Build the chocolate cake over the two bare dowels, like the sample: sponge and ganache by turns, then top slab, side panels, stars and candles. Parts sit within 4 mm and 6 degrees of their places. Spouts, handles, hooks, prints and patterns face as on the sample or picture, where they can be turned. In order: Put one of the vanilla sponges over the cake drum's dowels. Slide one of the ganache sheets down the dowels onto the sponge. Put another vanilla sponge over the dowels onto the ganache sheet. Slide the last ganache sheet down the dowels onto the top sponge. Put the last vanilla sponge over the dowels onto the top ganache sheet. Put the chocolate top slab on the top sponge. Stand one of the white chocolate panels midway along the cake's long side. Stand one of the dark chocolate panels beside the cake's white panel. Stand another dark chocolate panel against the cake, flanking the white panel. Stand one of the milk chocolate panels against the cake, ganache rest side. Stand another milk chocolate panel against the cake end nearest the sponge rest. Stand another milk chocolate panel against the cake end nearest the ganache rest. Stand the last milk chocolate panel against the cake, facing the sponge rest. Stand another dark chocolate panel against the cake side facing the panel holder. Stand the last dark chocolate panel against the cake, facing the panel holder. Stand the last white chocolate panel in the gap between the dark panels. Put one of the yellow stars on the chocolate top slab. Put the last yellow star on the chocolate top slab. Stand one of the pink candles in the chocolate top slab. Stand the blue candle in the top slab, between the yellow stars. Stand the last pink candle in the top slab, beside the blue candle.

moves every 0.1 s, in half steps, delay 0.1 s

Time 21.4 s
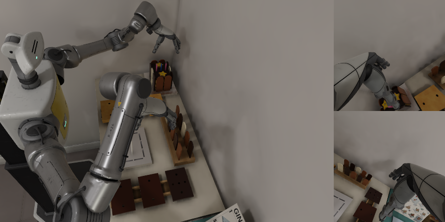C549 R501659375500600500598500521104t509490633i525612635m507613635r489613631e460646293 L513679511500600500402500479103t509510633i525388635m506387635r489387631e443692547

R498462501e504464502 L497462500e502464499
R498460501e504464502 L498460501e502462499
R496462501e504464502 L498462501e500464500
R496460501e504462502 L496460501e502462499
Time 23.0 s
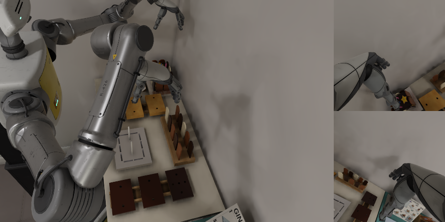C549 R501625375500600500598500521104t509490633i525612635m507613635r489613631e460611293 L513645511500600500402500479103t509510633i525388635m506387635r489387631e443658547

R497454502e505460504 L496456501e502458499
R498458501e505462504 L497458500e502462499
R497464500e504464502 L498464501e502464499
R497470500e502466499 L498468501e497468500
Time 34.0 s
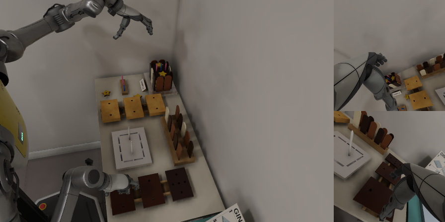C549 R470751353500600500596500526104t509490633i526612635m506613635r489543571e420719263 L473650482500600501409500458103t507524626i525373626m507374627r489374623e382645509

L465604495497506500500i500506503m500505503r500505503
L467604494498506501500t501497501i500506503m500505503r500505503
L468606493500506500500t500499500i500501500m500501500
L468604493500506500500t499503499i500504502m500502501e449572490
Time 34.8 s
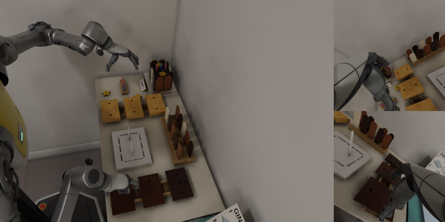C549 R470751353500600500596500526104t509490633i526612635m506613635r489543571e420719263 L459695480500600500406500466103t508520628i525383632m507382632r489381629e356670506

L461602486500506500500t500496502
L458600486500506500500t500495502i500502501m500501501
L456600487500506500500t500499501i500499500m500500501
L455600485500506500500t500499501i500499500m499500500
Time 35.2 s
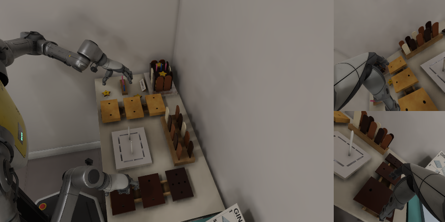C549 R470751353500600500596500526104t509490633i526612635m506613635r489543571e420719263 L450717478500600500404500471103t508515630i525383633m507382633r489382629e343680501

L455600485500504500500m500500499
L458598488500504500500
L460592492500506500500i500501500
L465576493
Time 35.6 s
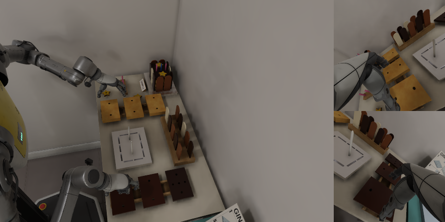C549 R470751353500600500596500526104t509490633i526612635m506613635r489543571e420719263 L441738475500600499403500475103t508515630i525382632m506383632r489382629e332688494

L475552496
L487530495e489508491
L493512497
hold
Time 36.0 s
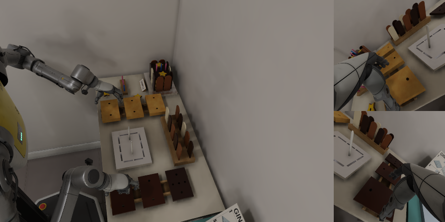C549 R470751353500600500596500526104t509490633i526612635m506613635r489543571e420719264 L438746475500600500403500475103t508515630i525383632m506383632r489382629e328690492

hold
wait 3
L499496496
hold
hold
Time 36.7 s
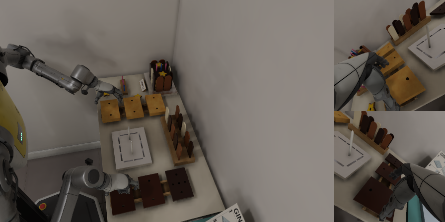C549 R470751353500600500596500526104t509490633i526612635m506613635r489543571e420719264 L438746475500600500403500475103t508515630i525383632m506383632r489382629e328690492

hold
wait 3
L499508498
L499520498
L499536498
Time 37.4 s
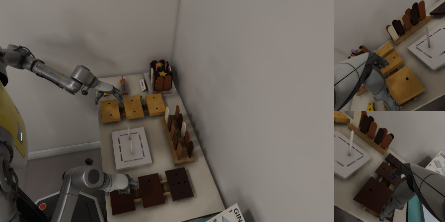C549 R470751353500600500596500526104t509490633i526612635m506613635r489543571e420719264 L438748475500600499403500475103t508515630i525383632m506383632r489382629e328691491

L499550498
L499552496502502499500
L499548496t500498501i500502501m500501501r500502501
L499536498t501494503i500505503m500504503r500505502
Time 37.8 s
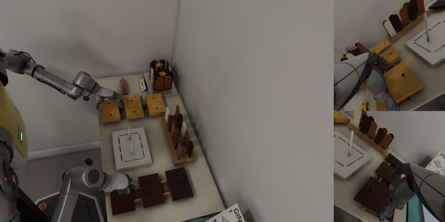C549 R470751353500600500596500526104t509490633i526612635m506613635r489543571e420719264 L438759474500600500403500476103t508515631i525383633m506383632r489382629e328697487

L499526498r500505502
L499512498t501495502i500505502m500505502r500505501
Lt500496501i500502501m500501500
L499498498t500492502i500504501m500503500
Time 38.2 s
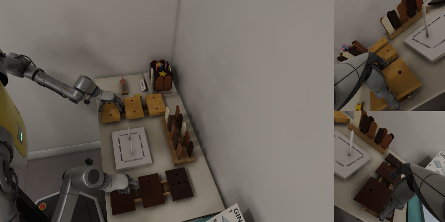C549 R470751353500600500596500526104t509490633i526612635m506613635r489543571e420719264 L438763474500600500403500476102t509507634i525389635m506388635r489389631e328698485

Lt500499500i500504500r500503500
Lt500504499m500505500r500506500
Li500499500m500506500r500506501
Lm500506500r500506501
Lm500506500r500501500
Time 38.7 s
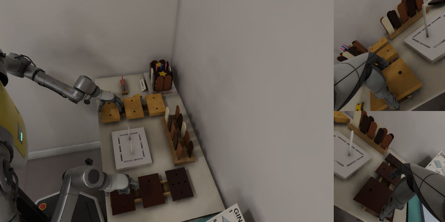C549 R470751353500600500596500526104t509490633i526612635m506613635r489543571e420719264 L438763474500600500403500476103t509511633i525389635m506394635r489395631e328698485

Lm500506500
Lt500498501i500501500m500501500
Lt500491502i500504501m500501500r500501500
Lt500485504i500507502m500502501r500503500
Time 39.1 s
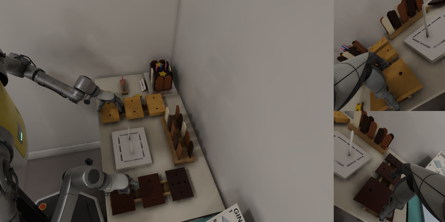C549 R470751353500600500596500526104t509490633i526612635m506613635r489543571e420719264 L438763474500600500403500476101t509511633i525391636m506396635r489395631e328698485

Lt500483504i500507502m500504501
Lt500486503m500506500r500504501
Lt499488503i499506501m500507500
Lt499489502r500504501
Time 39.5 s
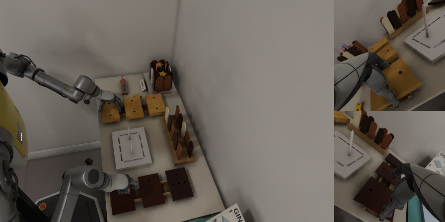C549 R470751353500600500596500526104t509490633i526612635m506613635r489543571e420719264 L438763474500600500403500476095t509506634i525394637m506396635r489396631e328698485

Lt499488502i500506501m500507500
Lt499488503i500504501r500502500
Lt498488502
Lt498489502r500502500
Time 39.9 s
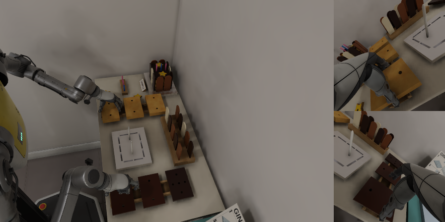C549 R470751353500600500596500526104t509490633i526612635m506613635r489543571e420719264 L438763474500600500403500476093t509506634i525396637m506397635r489397632e328698485

L499492498t498489502r500503500
L499482498t498489502i500505501
L503460493t497489502
L510436483t497489502i500504500r500503500
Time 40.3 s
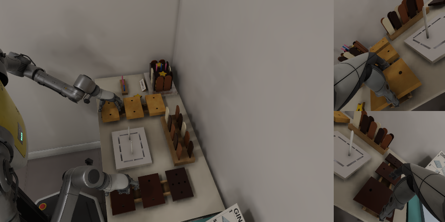C549 R470751353500600500596500526104t509490633i526612635m506613635r489543571e420719264 L438759474500600500403500476092t509505634i525396637m506398635r489398631e328697486

L524422468t497489502
L537418452t497489502e553498516
L548424439t497489502e573508510
L554432430t497489502r500503500e585518499
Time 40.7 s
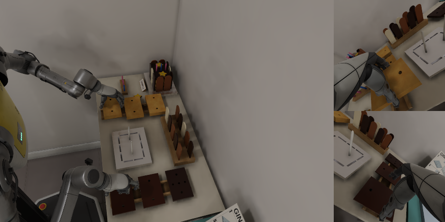C549 R470751353500600500596500526104t509490633i526612635m506613635r489543571e420719264 L446743465500600500403501476092t509505634i525397637m506398635r489398631e338697489

L556440424t496489502e594526488
L554448418t496489502e600530479
L553458412t496489502e600530469
L552470407t496489502e600530459
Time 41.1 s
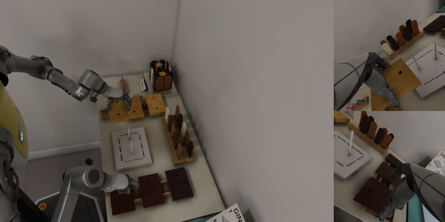C549 R470751353500600500596500526104t509490633i526612635m506613635r489543571e420719264 L458732448500600500403500476092t509506634i525397637m506398635r489398631e358703485

L550480404t496489502e596530449
L546490402t496489502e591530441
L544498406t495489502e582526440
L542500414t495489501e575520443
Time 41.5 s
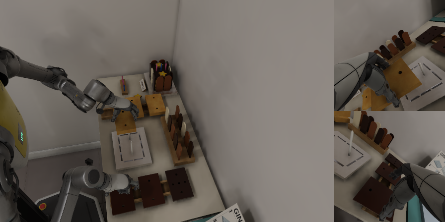C549 R470751353500600500596500526104t509490633i526612635m506613635r489543571e420719264 L468730428500600500403500476092t509506634i525397637m506398635r489398631e377709473

L535500431t495489501e559512451
L524500454t495490501e539506468
L512502475t495489501i500504500m500506500r500504500e520502483
Lt495489501m500507500
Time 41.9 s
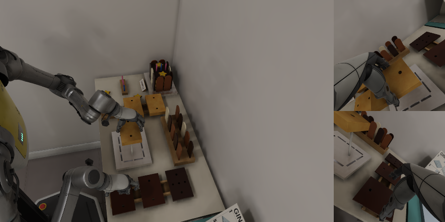C549 R470751352500600500596500526104t509490633i526612635m506613635r489543571e420719264 L474731417500600501403500476091t509505634i525397637m506398635r489399631e386711465

Lt495488501
Lt495488501
Lt494488501i500504501
Lt494488501
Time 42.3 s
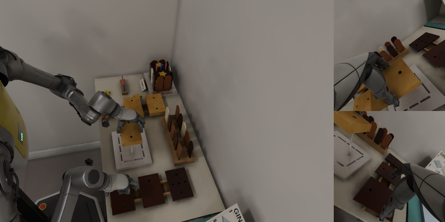C549 R470751353500600500596500526104t509490633i526612635m506613635r489543571e420719263 L474731417500600500403500476090t510505634i525398636m506399635r489399631e386711465

Lt494488501r500504501
Lt494488501
Lt494488501
L497498502t494488501r501502500
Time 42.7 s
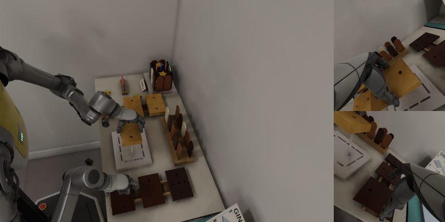C549 R470751353500600500596500526104t509490633i526612635m506613635r489543571e420719263 L474731417500600500403500476089t510505634i525399637m506399636r489400632e386711465

Lt493488501i500503500
L496498501t493488501
Lt493488501r500502500
Lt493488501
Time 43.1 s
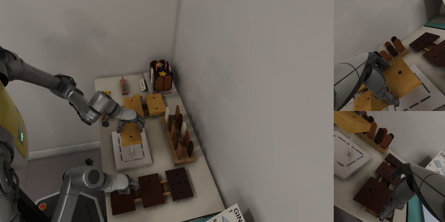C549 R470751353500600500596500526104t509490633i526612635m506613635r489543571e420719263 L474731417500600500403500476089t510505634i525399636m506399636r489399632e386711465

Lt494487501m500506500
L497500500t494487501i500504501
L497504500503500500500t494488501
L497506500t494488501
L497508500503502500500t494488501i500504500r500503500
L497508500t494488501
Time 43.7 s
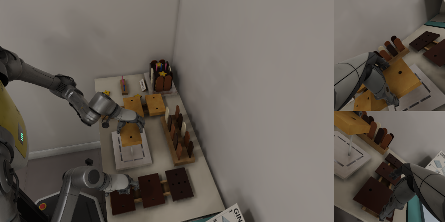C549 R470751353500600500596500526104t509490633i526612635m506613635r489543571e420719263 L474733417500600502403500476089t510504634i525399637m507399636r489399632e386711465

L497508500t494488501
L497512500t494488501
L497514500t494488501
L498510501t494488501
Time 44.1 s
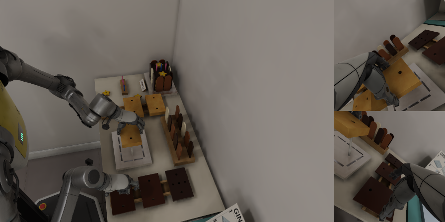C549 R470751353500600500596500526104t509490633i526612635m506613635r489543571e420719263 L474736417500600502403500477089t510504634i525399636m507399636r489400631e385712465

Lt494487501m500507500
Lt494488501
Lt494488501
Lt494488501
Lt494488501
L496498501t494488501
L496508501t494488501
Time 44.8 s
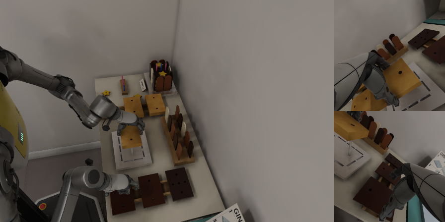C549 R470751353500600500596500526104t509490633i526612635m506613635r489543571e420719263 L474737417500600502403500477088t510504634i525399636m507400636r489400631e384712465

L497522500t494488501
L497536500t494488501
L496546501t494488501i500504501r500503500
L496552501t494488501e483508497
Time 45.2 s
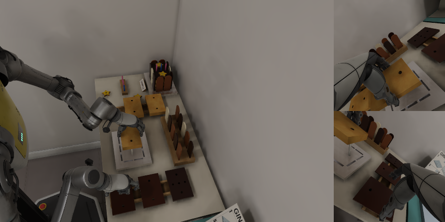C549 R470751353500600500596500526104t509490633i526612635m506613635r489543571e420719263 L474742417500600502403500477088t510504634i525399636m507400636r489400631e382714464

L496554501t494488501e485508496
L496556501t494488501r500504501e484508494
L496558501t494488501
L496560501t494487501
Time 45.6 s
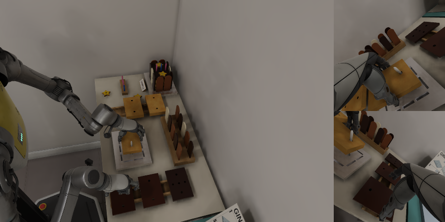C549 R470751353500600500596500526104t509490633i526612635m506613635r489543571e420719264 L474752417500600503403501477088t510504634i526399637m507400635r489400631e379715463

L496556501t494487501r500502500
L496544501t494487501
L496534501t494487501
L497526500t494487501
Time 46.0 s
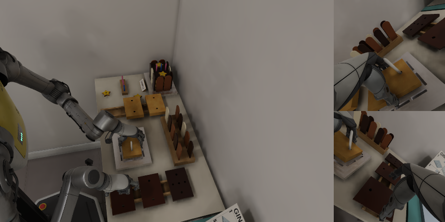C549 R470751353500600500596500526104t509490633i526612635m506613635r489543571e420719264 L474762417500600502403500477088t510504634i526399637m507400635r489399632e376717461

L497522500t495491501i500503500m500505500
L497512500t498497500i500501500m500502500r500501500
Lt500501500i500499500m500499500r500499500
L497502500
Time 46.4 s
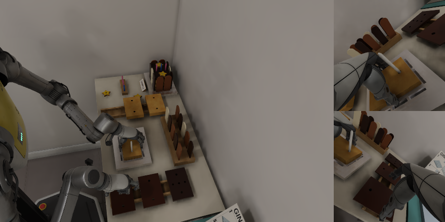C549 R470751353500600500596500526104t509490633i526612635m506613635r489543571e420719264 L474765418500600502403501477090t509505634i526399636m507399635r489399631e376718460

Li500499500m500499500r500499500
Lt500500501i500499500r500499500
Lt500501500i500500501m500497500r500497500
Lt499505498i500492498m500491500r500494500
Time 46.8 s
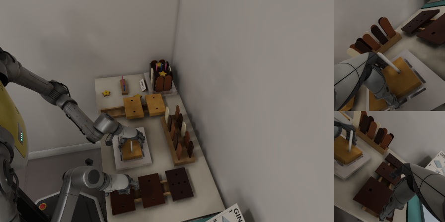C549 R470751353500600500596500526104t509490633i526612635m506613635r489543571e420719264 L474765417500600502403500477097t509509633i526395637m507396635r489397631e376718460

Lt499508495i499486495m500483497r500484497
Lt499511495i499484494m500487497r500487497
Lt500504498i499492497m500494498
Lt500499501i500499500
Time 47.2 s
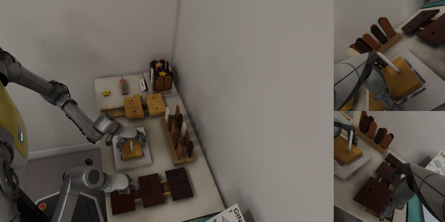C549 R470751353500600500596500526104t509490633i526612635m506613635r489543571e420719263 L474766417500600502403500477103t508518629i525380631m507381633r489382629e376718460

Li500503501
hold
hold
R497508500
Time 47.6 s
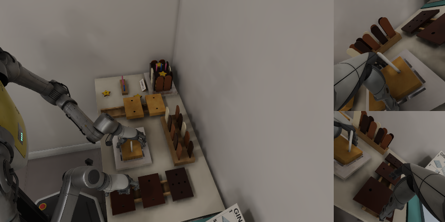C549 R470751353500600500596500526104t509490633i526612635m506613635r489543571e420719263 L474765417500600502403500477103t508515630i525383632m507382633r489382629e376718460

R497522500
R498538501502500499500
R497550502
R496554501e489500495
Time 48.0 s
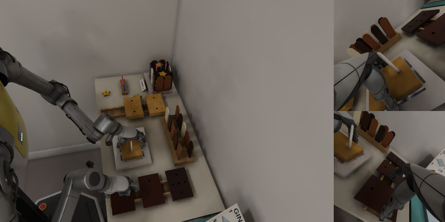C549 R470759353500600500596500526104t509490633i526612635m506613635r489543571e417719263 L474765417500600502403500477103t508515631i525383632m507382633r489382629e376718460

R497548500t500502501i500498501m500498500e495500496
R499538498
R497526500
R497512500
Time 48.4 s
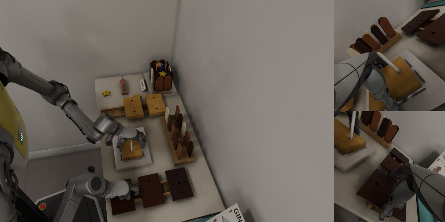C549 R470767353500600500596500526103t509491633i526610636m506611635r489543571e416719262 L474765417500600502403500477103t508515631i525383632m507382633r489382629e376718460

Ri500502499
R498500501t500505501i499500500m500497500r500501499
R498500501t500507502i500499501m500496501r500500497
Rt500508502i500498501m500495501r500500497
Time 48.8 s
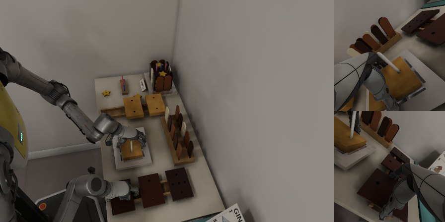C549 R470768353500600500596500526100t509493634i525610636m506609635r489544570e415719263 L474765417500600502403500477103t508515631i525383632m507382633r489382629e376718460

Rt500506501i500496501m500496500r500500497
Rt499505501i500496501r500500497
Rt499505501r500500497
Rt499505501i500496501m500497500r500500497
Rt499506501r500501497
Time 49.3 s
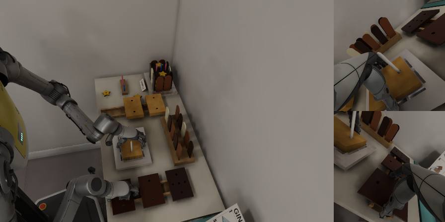C549 R470768353500600500596500526097t509494634i526608636m506606635r489543566e416719263 L474766417500600502403500477103t508515631i525383632m507382633r489382629e376718460

Rt499505501
Rt499505500r500501498
Rt499505500r500501499
Rt498505500r500501499
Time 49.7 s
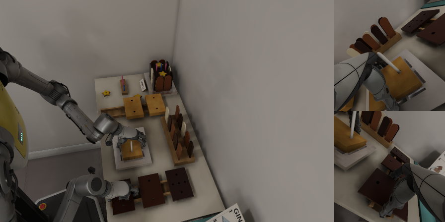C549 R470768353500600500596500526094t510496634i526607636m507606636r489545563e415719263 L474765417500600502403500477103t508515631i525383632m507382633r489382629e376718460

Rt498504500i500496500m500497500r500501499
Rt498505501
Rt498505501m500496500
Rt498506500
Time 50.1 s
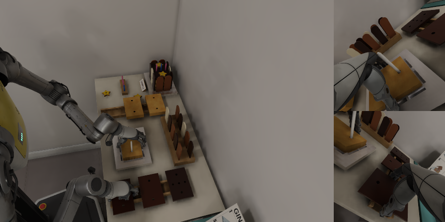C549 R470768353500600500596500526092t510497634i526605636m507604635r489546562e415719263 L474765417500600502403500477103t508515631i525383632m507382633r489382629e376718460

Rt498506500
Rt498505500
Rt498506500i500497500m500496500
R497498502t497505500
